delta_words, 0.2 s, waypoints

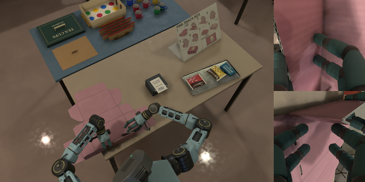R -81 1417 586, -73 57 -38, -51 -82 -26, 33, tips 19 -24 131, 19 25 131, -19 24 131, -19 -24 131. L -217 1434 481, 18 92 -35, -43 39 82, 0, tips 19 -2 128, 19 -16 129, -19 -17 129, -19 -3 125. Base. Camera 2224, -2 85 52, 100 2 0

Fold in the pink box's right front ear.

R right 38 up 9 away 42 open 3t500499500i500502500m500501500r500500500 L right 1 down 4 near 1 tipaway 0t500485490i500527486m500522490r500482486 B500500500
